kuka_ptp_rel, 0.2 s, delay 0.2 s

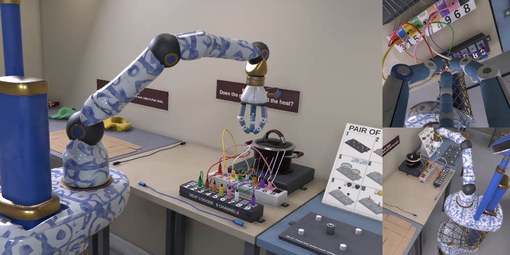R joints 71 40 46 67 -28 83 131, 439 -385 255, 0 0 -100, -94 -35 0, 12, tips 0 -14 147, 12 7 147, -12 7 147. Torso joints 561. Base. Camera -832 -868 590, 84 48 -24, 50 -87 4

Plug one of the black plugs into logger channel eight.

PTP_REL {A1 0.65, A2 -2.08, A3 1.17, A4 4.13, A5 0.69, A6 -1.64, A7 -1.99}
GRIP(12.5)
